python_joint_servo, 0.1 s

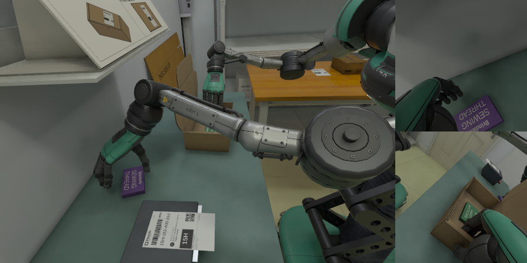R joints 43 43 -20 92 86 -93 -65, 506 -231 834, 3 3 -100, 4 100 3, 3, tips 16 40 122, 20 59 125, 4 59 124, -13 58 121, -28 58 110. L joints 79 12 -57 52 26 -75 54, 731 125 846, -1 -1 -100, -94 -35 1, 76, tips 15 -1 125, 21 -92 126, 4 -93 126, -13 -93 122, -27 -92 108. Torso joints 196. Base. Camera 496 498 1201, 11 -84 -54, -99 -9 -7
right.servo_j([0.742, 0.747, -0.343, 1.610, 1.497, -1.615, -1.126])
right.gripper.move(0.003)
right.move_thumb(0.016, 0.040, 0.122)
right.move_index(0.020, 0.059, 0.125)
right.move_middle(0.004, 0.059, 0.124)
right.move_ring(-0.013, 0.058, 0.121)
right.move_little(-0.028, 0.058, 0.110)
left.servo_j([1.373, 0.204, -0.986, 0.915, 0.462, -1.314, 0.944])
left.gripper.move(0.076)
left.move_thumb(0.015, -0.001, 0.125)
left.move_index(0.021, -0.092, 0.126)
left.move_middle(0.004, -0.093, 0.126)
left.move_ring(-0.013, -0.093, 0.122)
left.move_little(-0.027, -0.092, 0.108)
torso.move(0.196)
base.move(0.000, 0.000, 0.000)

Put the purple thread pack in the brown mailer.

right.servo_j([0.742, 0.746, -0.344, 1.609, 1.496, -1.615, -1.127])
right.gripper.move(0.000)
right.move_thumb(0.016, 0.068, 0.107)
right.move_index(0.020, 0.039, 0.116)
right.move_middle(0.005, 0.052, 0.121)
right.move_ring(-0.012, 0.055, 0.120)
right.move_little(-0.028, 0.058, 0.109)
left.servo_j([1.370, 0.203, -0.988, 0.914, 0.459, -1.310, 0.947])
left.move_index(0.021, -0.092, 0.125)
left.move_little(-0.027, -0.094, 0.107)
